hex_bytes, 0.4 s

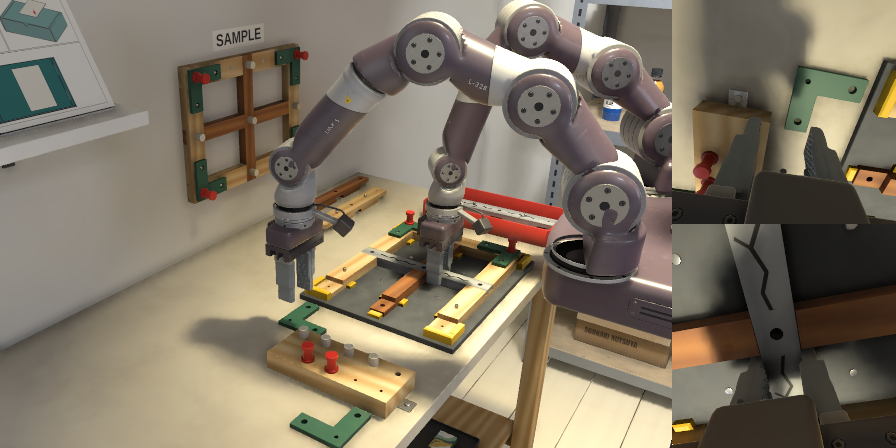R 212 632 1194, 0 100 0, 56 0 83, 29. L -59 565 1013, 1 100 0, 56 0 83, 41. Base. Camera 647, 1 40 91, 100 -2 0

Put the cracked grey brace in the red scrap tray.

80382264E800800800FFF800800800800800800913800800800
